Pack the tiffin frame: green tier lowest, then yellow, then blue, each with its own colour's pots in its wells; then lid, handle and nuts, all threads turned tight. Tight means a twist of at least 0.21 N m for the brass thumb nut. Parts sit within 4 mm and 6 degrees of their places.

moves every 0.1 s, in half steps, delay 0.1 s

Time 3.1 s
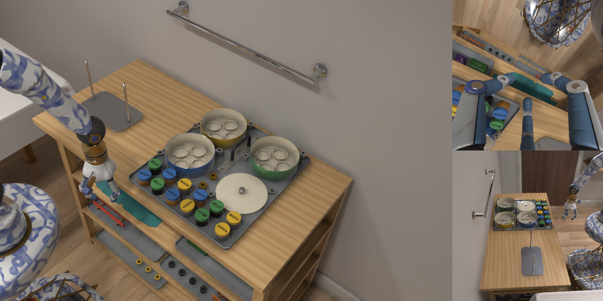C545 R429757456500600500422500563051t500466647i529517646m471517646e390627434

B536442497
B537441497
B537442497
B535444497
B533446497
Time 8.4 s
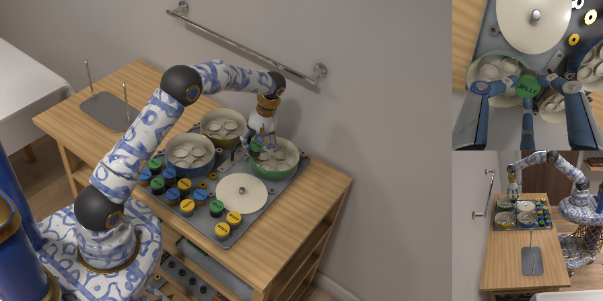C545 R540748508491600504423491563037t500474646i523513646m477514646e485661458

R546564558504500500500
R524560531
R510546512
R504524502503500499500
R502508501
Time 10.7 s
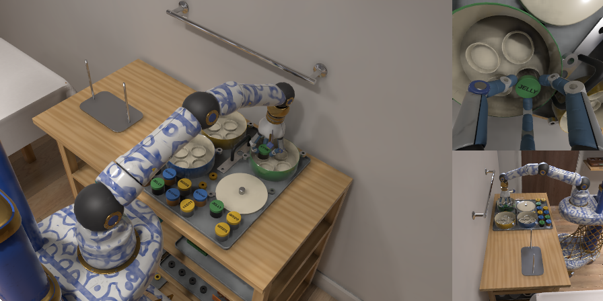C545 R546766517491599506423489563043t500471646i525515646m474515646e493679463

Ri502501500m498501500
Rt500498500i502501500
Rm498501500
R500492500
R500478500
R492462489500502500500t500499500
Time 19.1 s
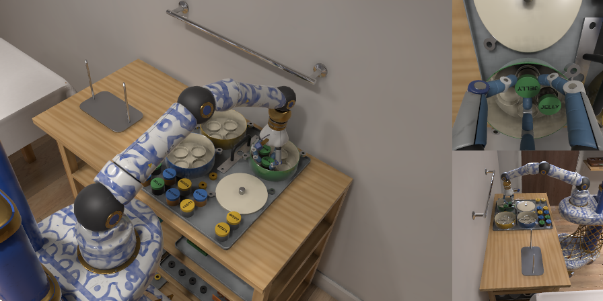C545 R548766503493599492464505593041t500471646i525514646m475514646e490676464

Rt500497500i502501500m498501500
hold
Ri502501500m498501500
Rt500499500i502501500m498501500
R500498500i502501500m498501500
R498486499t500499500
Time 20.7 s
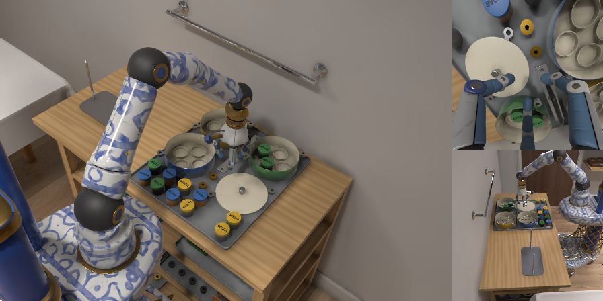C545 R509756491496600496510504599051t500467646i529517646m471517646e459643457

R381510464499544497500e424460473
R380510466501542498500e427466471
R382510467501542498500
R383510465501542498500
R385510466501542498500
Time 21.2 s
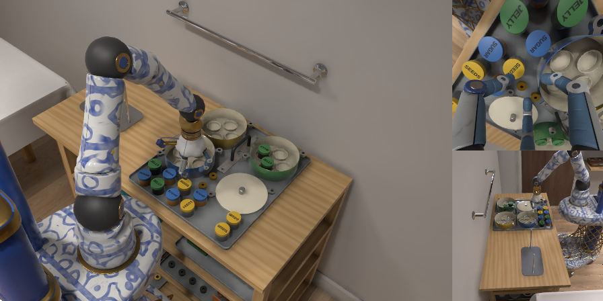C545 R478758482499600499548502588051t500467646i529517646m471517646e440633447

R396510470501538498500
R415510473500530500500
R446510483501520503500
R472512492501512503500
R490508497
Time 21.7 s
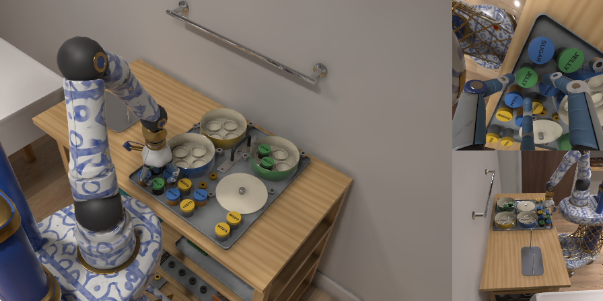C545 R459761476500600500568500573051t500467646i529517646m471517646e432630441

hold
R500498500500500500500
hold
hold
hold
R499510502
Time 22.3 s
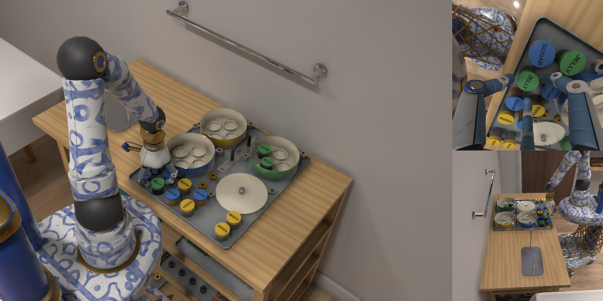C545 R458762475500600500569500573051t500467646i529517646m471517646e432630441

R498520504
R501522503
R502520501
R500512500
hold
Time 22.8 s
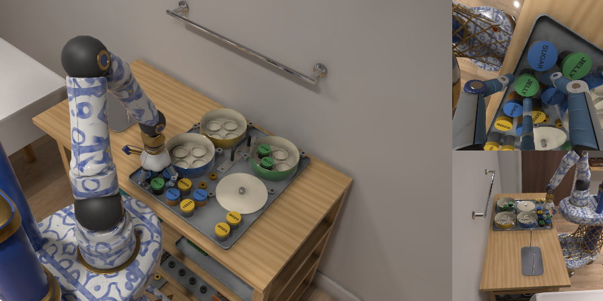C545 R458766476500600500569500573051t500467646i529517646m471517646e433632446

hold
Rt500501500i499499500m502499500
Rt500507500i494496500m507496500
Rt500503501i499499500m502499500
Rt500503500i495497499m505497499
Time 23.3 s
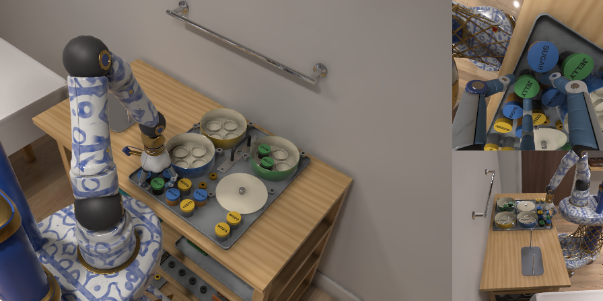C545 R458766476500600500569500573043t500471646i526515646m475515646e433632446

Rt500507497i490494496m510494496
Rt500512496i484491494m516491494
R500498500
R500482500i487493495
R500460500
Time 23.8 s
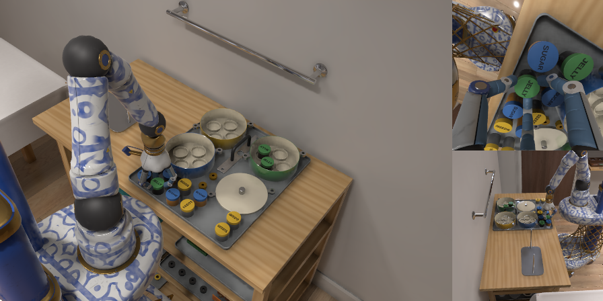C545 R458765476500600500568500573038t500473646i523513645m477514646e433631445

R502426501
R507402504
R530410511499498497500
R560436523499498497500
R593468538501498498500e504512540
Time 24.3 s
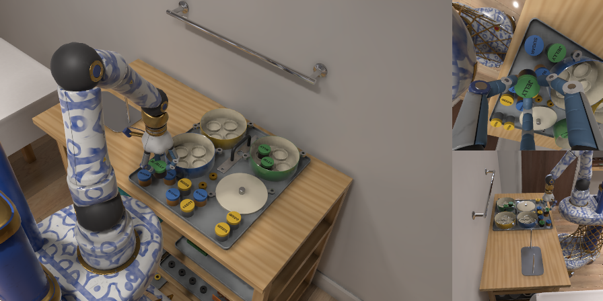C545 R465745479501600501568499574038t500473646i523513645m477514646e434625428

R615490547502498496500e508528579
R625500550502498496500e525536590
R628500550502498496500
R628500550505498496500m513491494
R628502550505498496500
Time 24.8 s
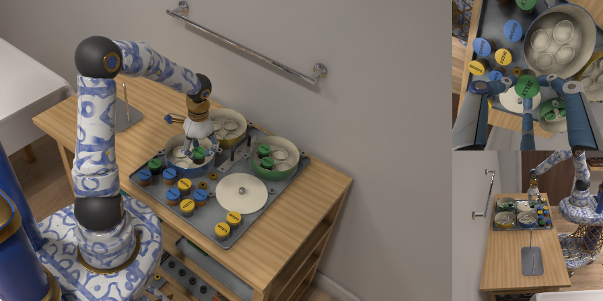C545 R497744492502600502566497575038t500473646i523513645m477514646e442635450

R629502551505496496500
R628500552
R627500551505498496500
R628500550505498496500e582572541
R628500550505498496500e589582533
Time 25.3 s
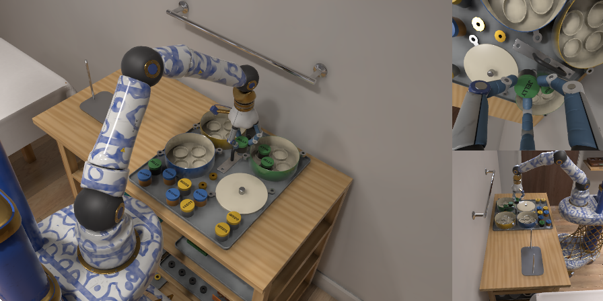C545 R530744506503600504565495576038t500473646i522513645m477513646e463652465

R627502551505496496500e597594522
R620510548506498494500
R605524542506498497500
R571554529506498497500
R538580513
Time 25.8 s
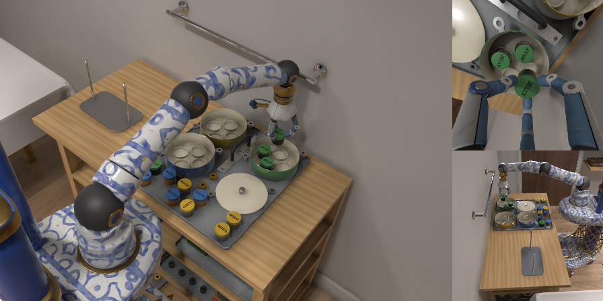C545 R559750517505600506563492577038t500473646i522513645m477513646e489680467

R514572507
R504552505
R502526501
R499508502
hold
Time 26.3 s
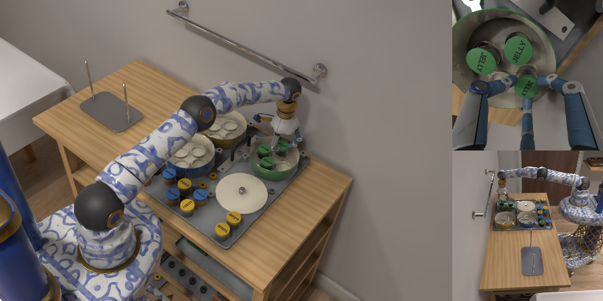C545 R560761518506599508563490577038t500473646i522513645m477513646e491686467

hold
hold
R499506502i489492495
R501514503
R501520503
R500518500
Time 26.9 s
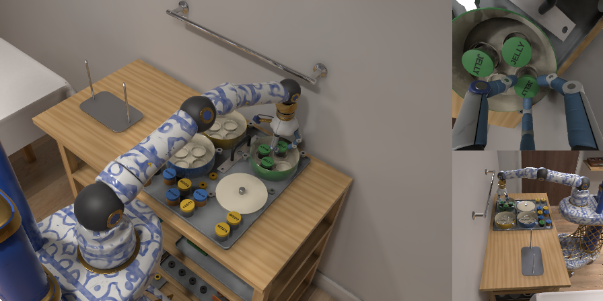C545 R560764519506599508563490577038t500472646i523512645m477513646e491687468

R500510500
hold
R500500500
hold
Rt500508497i491495497m510494496
Rt500503499i497498499m503498499
Rt500499500i501500500m499500500
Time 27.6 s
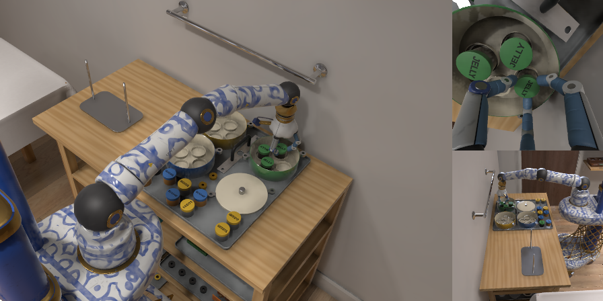C545 R560766519506599508563490577038t500472646i523513645m477513646e491688468

Rt500499500i501500500m499500500
Rt500498500i501501500m499501500
Rt500498500i502501500m498501500
Rt500497500i503501500m497501500
hold
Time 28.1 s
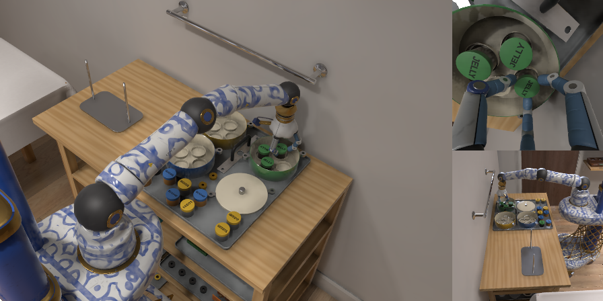C545 R560766519506599508563490577043t500469646i525514646m474515646e491688468

Rt500498500i502502500m498501500
Ri502502500
R500496500t500499500m499501500
R498484499
R497470496
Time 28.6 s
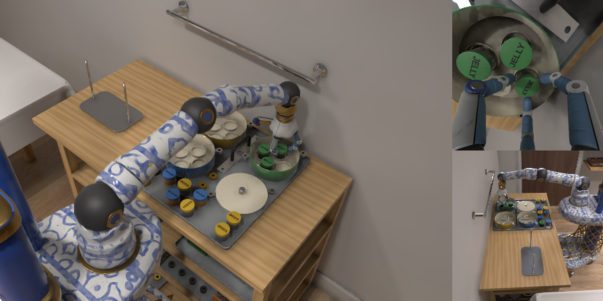C545 R560764519506599508563490577050t500467646i529516646m472516646e491687468

R488456480i501501500
R476452460
R458466430497500501500i500501500e446404496
R443490406495500504500m499501500e440406489
R435504396495500504500i500500501
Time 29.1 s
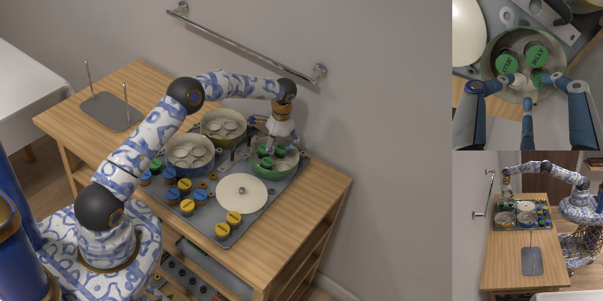C545 R552756505506600508563490577051t500467646i529517646m471516646e480666466

R433506392495502504500
R433506392494502503500
R433506392494500503500
R434506390495500504500
R434506390495502504500e471452460
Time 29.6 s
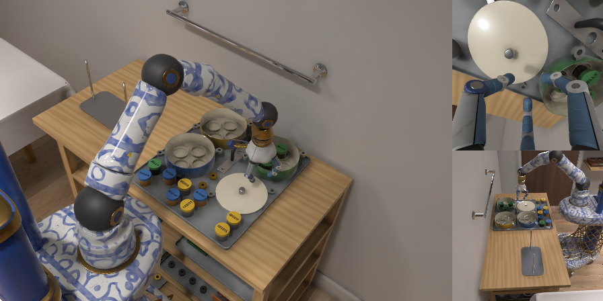C545 R534758476504600505563493577052t500467646i529517647m470517646e469646455

R435508391493502505500
R435508393
R435506391495500504500
R437506392495500504500
R442506404495502504500
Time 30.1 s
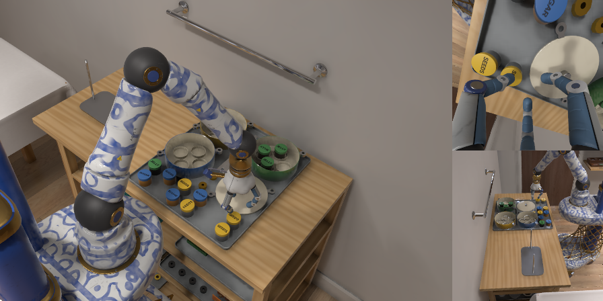C545 R517759447502600502564497577052t500467646i529517647m470517646e463635441

R452506420495502504500
R467510446
R485512472
R495508488497500501500
hold
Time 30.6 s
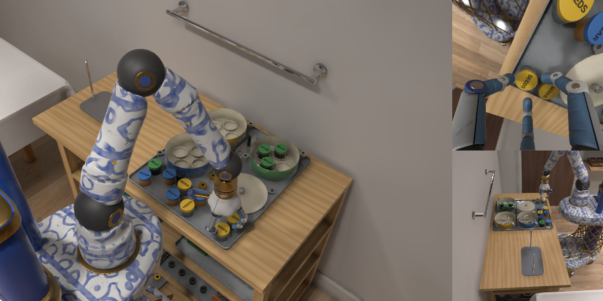C545 R509761435500600500564500577052t500467646i529517647m470517646e463632435

hold
hold
hold
hold
R502510501
R502520501
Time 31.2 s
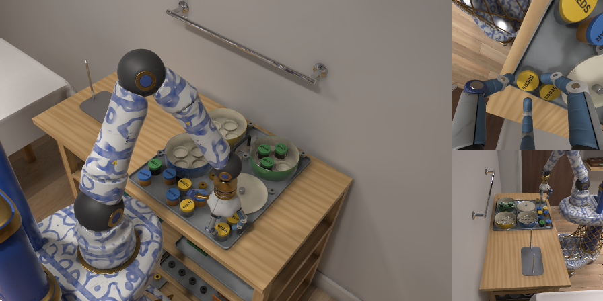C545 R509762435500600500564500577052t500467646i529517647m470517646e463632436

R502522501
R500520500
R500512500
hold
hold
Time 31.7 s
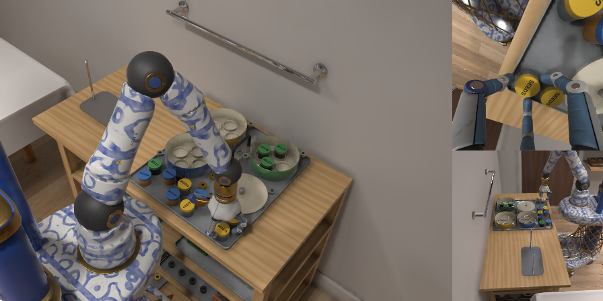C545 R510766435500600500564500577052t500467646i529517647m470517646e467634438

R499500502499500502500t500502500i497498499m502499500
Rt500508500i492495499m507496500
R500500500500500500500t500503500i498499499m502499500
Rt500504499i494497499m505497499
Rt500507497i489494496m510494496
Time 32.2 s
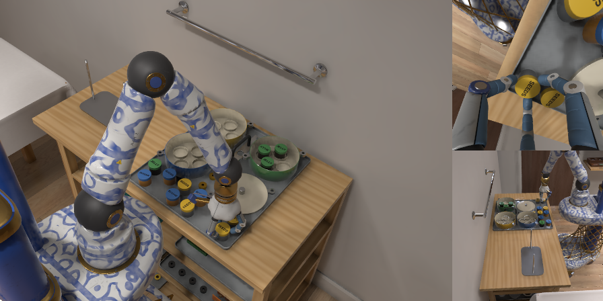C545 R510767435499600500564501577042t500471646i525514646m474515646e467635438

Rt500512496i484491494m516491494
R500496500m514492494
R500482500
R500462500e467484494
R502430501
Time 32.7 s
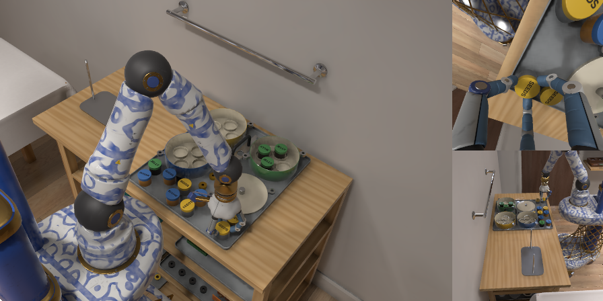C545 R510763435500600500564501577037t500473646i522513645m476514646e464633437

R501406507
R501412528500500500500
R504434556
R508462592501500498500
R510486618
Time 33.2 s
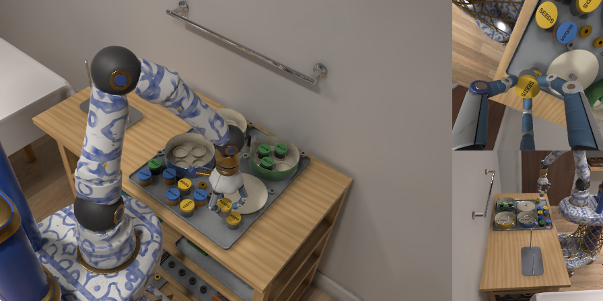C545 R510744446501600500564499577037t500473646i522513645m476514646e451627431

R510498630503498499500
R508502634504498497500
R507500633e498534572
R508500634505500498500e498538572
R510502634505500498500
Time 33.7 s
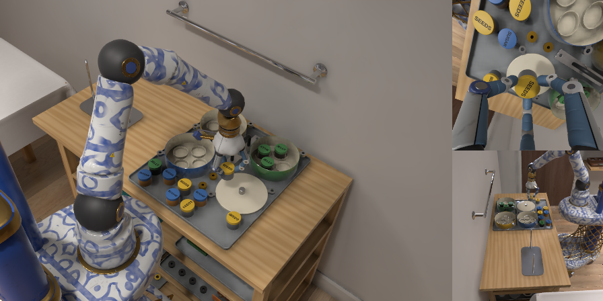C545 R512744481502600501564498577037t500473646i522513645m476514646e451636450

R508502634505500498500
R508500634504500497500
R508500634505500496500
R508502634506498497500
R508502634
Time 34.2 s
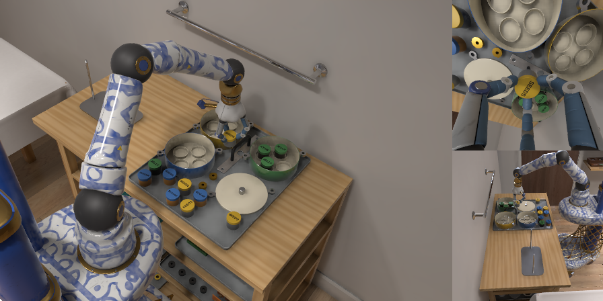C545 R514744517504600503563495577037t500473646i522513645m476514646e454650467

R511502633505500498500
R511504633506500497500
R510512623
R507526606505498498500
R506556569
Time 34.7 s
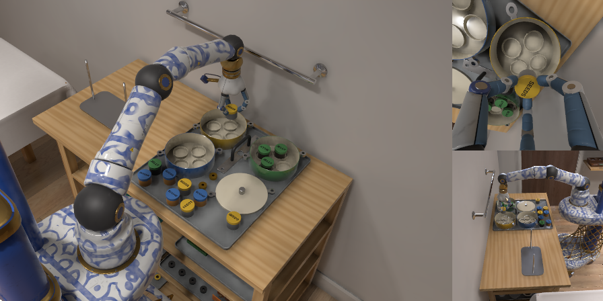C545 R516746549505600505563492577037t500473646i522513645m476514646e466677480

R503580533
R502574513
R503550504
R502524501503500499500
R500508500
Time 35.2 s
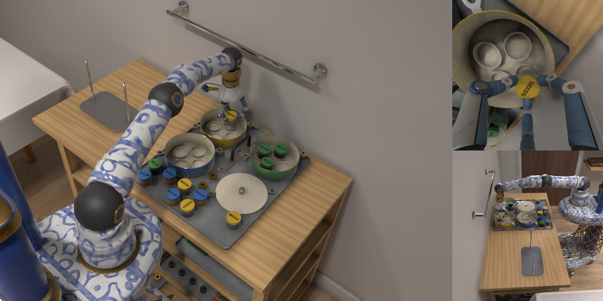C545 R517762554506600507563491577037t500473646i522513645m476514646e468688482

hold
hold
hold
R500502500
R500506500
R500514500
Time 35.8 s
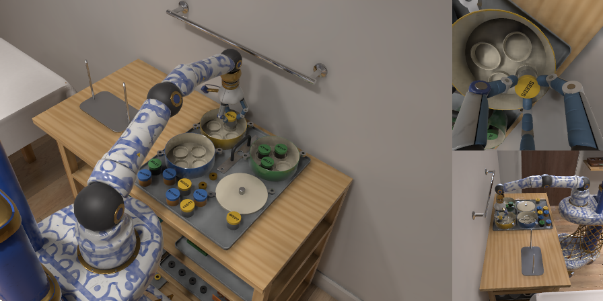C545 R517762554506600507563491577037t500473646i522513645m476514646e468688482

R500518500
R500516500
R498510499
hold
hold
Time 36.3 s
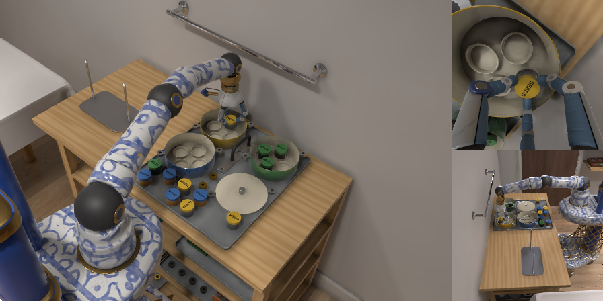C545 R516766554506600507563491577037t500473646i522513645m476514646e468689483

hold
Rt500505499i493496498m507496498
Rt500500501i499500500m501500500
Rt500499500i501500500m499500500
Rt500498500i501501500m499501500
Rt500498499i502501499m498501499
Rt500497500m498501500
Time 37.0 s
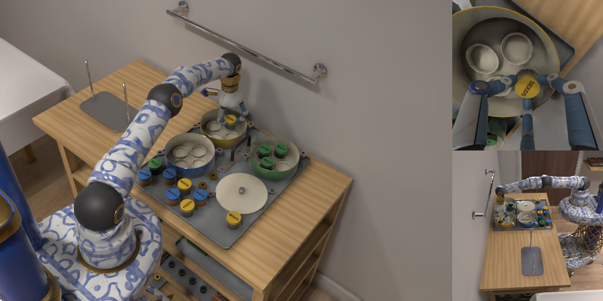C545 R516766554506600507563491577042t500471646i524514646m474515646e468689483

R501500498i502501500m498501500
Rt500498500i503502500
R500490500t500498500i503502501
R500474500m499501501
R496456486500502500500t500498501i502501501e480464499
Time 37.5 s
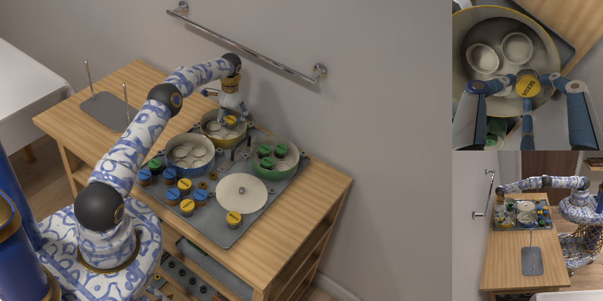C545 R517764554506600508563491577048t500468646i528516646m472516646e468688482

R488438467
R478444439499506502500m499500500
R468472406498510504500
R460496384496512503500
R456506375495512502500
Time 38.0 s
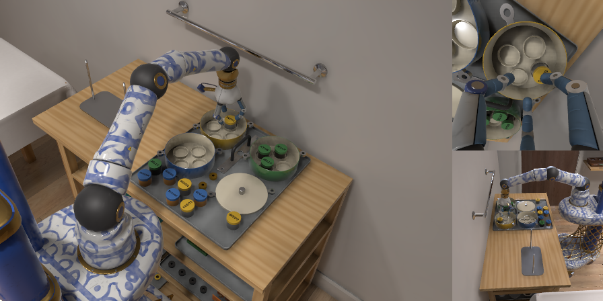C545 R511754538505600508567491574051t500466647i529517647m471516647e454662476

R455508372494512503500
R455510372495512504500e463432451
R456510373495512504500
R456510375494512503500
R456512373494514503500
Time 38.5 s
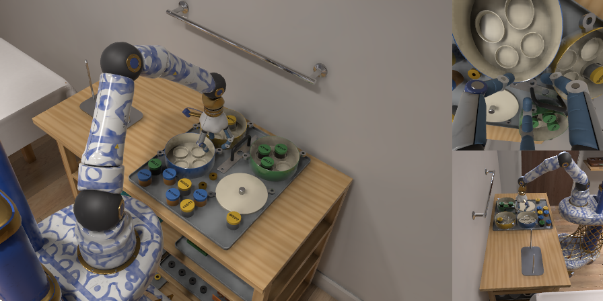C545 R500756504503600505575494566051t500466647i529517647m471516647e445643461

R456512373494514503500
R456510373495512504500
R456510375495512504500e492462443
R459510381494512503500
R463510394494510503500
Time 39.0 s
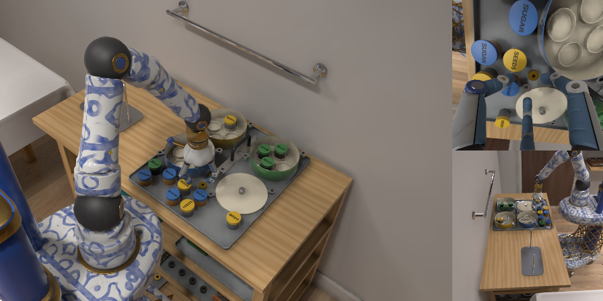C545 R488759471501600502582498557051t500466647i529517647m471516647e443631444

R473510418496508503500
R484512449496506503500
R493512476
hold
hold
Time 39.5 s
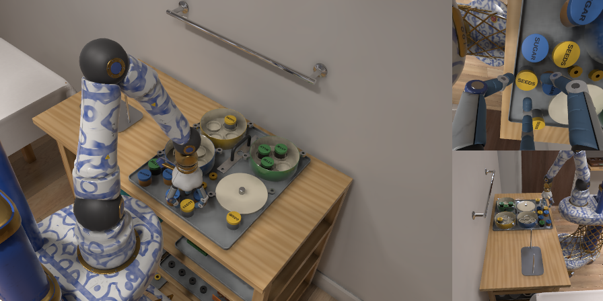C545 R483762455500600500585500553051t500466647i529517647m471516647e444629439

hold
hold
hold
hold
R500510500
R499520502
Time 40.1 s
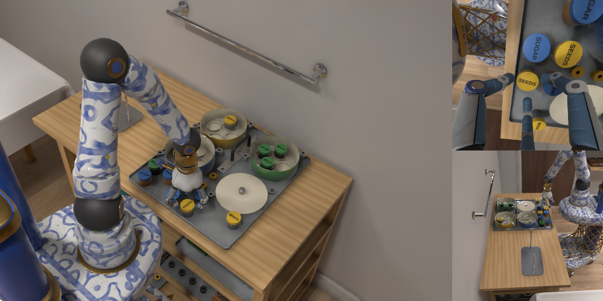C545 R483762455500600500585501553051t500466647i529517647m471516647e445630440

R499522502
R500520500499500497500
R500512500
R498504499500500500500
hold
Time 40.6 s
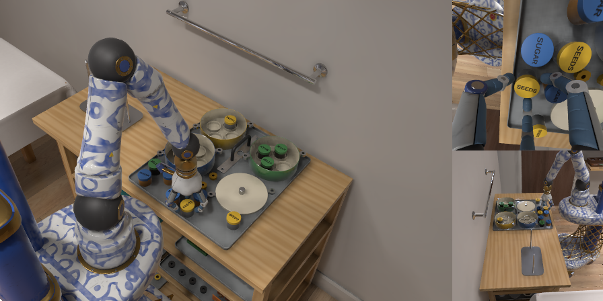C545 R483767455500600499585500553051t500466647i529517647m471516647e447632444

hold
Rt500504500i498499500m503499500
Rt500506500i493496500m507496500
Rt500506500i491495500m509495500
Rt500506500i496497500m504498500
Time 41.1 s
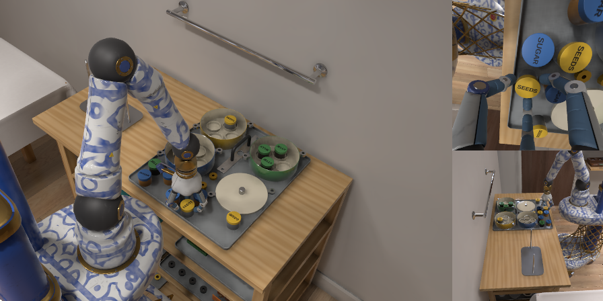C545 R483766455500600499585500553041t500471647i524514647m475514647e447632444

Rt500502499i499499499
Rt500506498i493496497m507496497
Rt500510496i487493494m513493494
Rt500513495i483491493m516491492
R500496500i484491493
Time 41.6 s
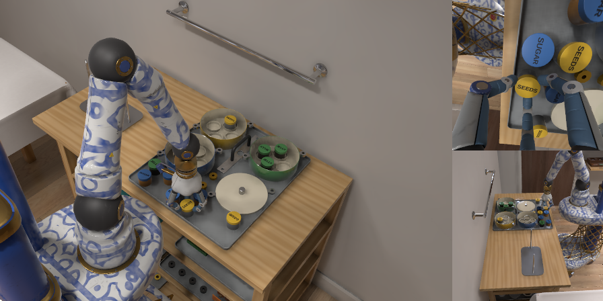C545 R483767455500600499585500553038t500473646i524513646m477513646e447632444

R502482501
R501462503m515492494
R500430504
R502408513502502501500
R509422539
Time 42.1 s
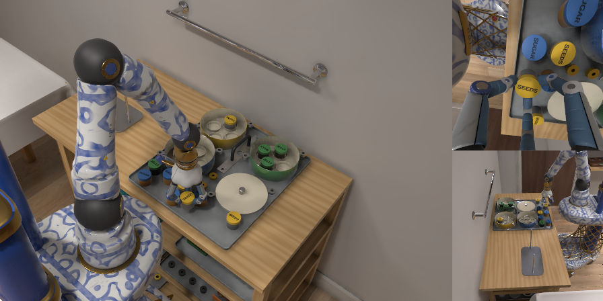C545 R483753457500600500585499553037t500473646i524513646m477513646e440626431

R517450570499504502500
R523476605501506503500e486526574
R525492624503508504500
R527500632503506504500
R530500631504506505500
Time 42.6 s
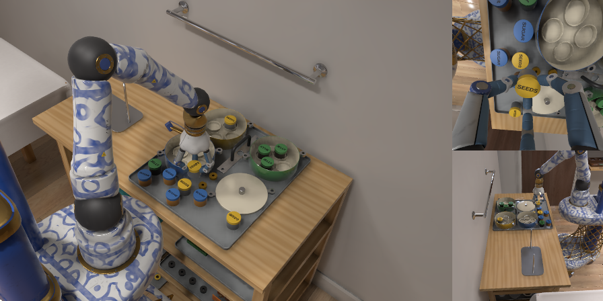C545 R489746484498600500588502548037t500473646i523513646m477513646e438633447

R530500631505506503500
R527502632505508503500
R527502632505508503500
R530500631505506503500e530574572
R529500633505506503500
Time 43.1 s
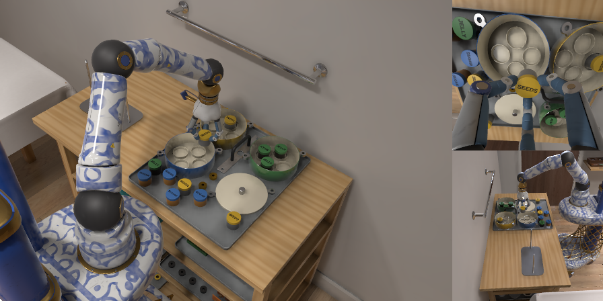C545 R496746519495600502591504542037t500473646i523513646m477513646e444650469

R529502633507506504500
R530506627507506504500
R527516616505508503500
R519544585505506503500
R513568548505504503500
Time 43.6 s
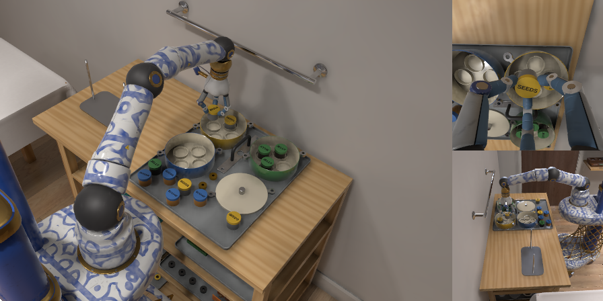C545 R502751549492600504593506536037t500473646i523513646m477513646e459677482

R507564522
R502548508
R500526500
hold
hold
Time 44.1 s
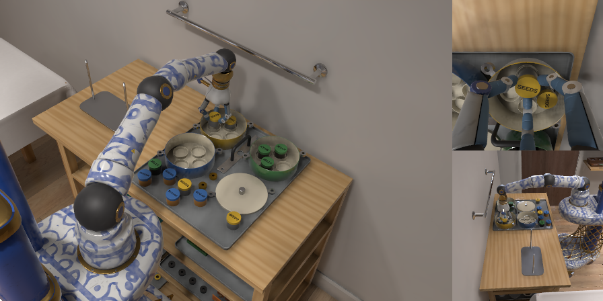C545 R503762552491599506593506536037t500473646i523513646m477513646e462683483

Ri484492493m514491494
hold
hold
hold
R501506498
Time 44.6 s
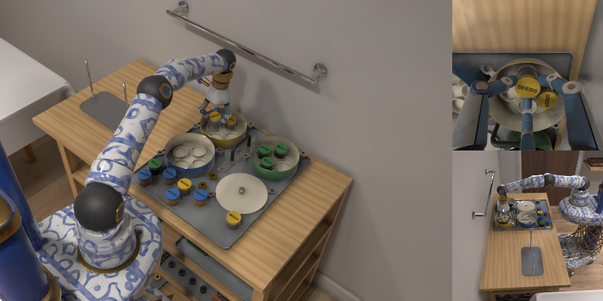C545 R503762552491599506593506536037t500473646i523514646m477513646e461683483

R501514498
R499518497
R499516497
R500510500
hold
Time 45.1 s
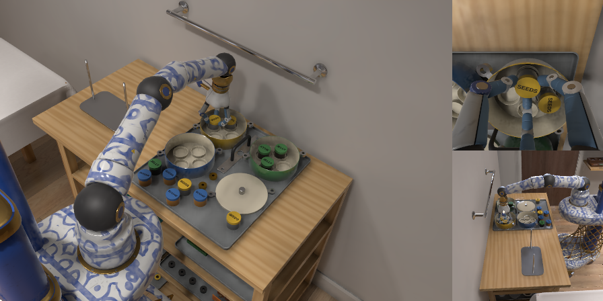C545 R503766552491599506593506536037t500473646i523514646m477513646e461684484

hold
Rm515492494
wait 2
Rt500506498i492496497m508496497
Rt500499500i499500500m500499500
Ri501500500m499500500
Rt500498500i501501500m499501500
Rt500498500i502501500m499501500
